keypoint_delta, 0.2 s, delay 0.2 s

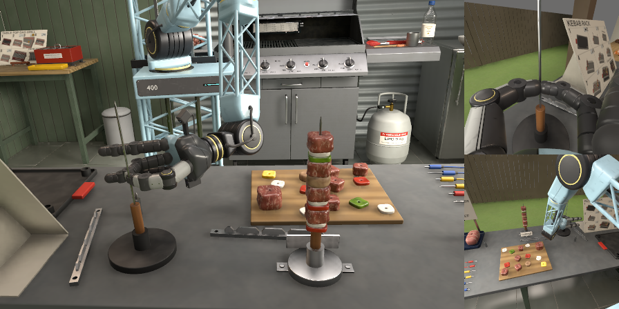R -207 315 657, -76 4 -65, -64 6 76, 0, tips 0 -11 157, 30 119 162, 0 6 160, -30 116 164. Base. Camera 1278, -2 38 92, 100 5 0

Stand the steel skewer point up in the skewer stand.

R503525501498493502498493502t500503498i500501499m500499500r500499499 B500500500
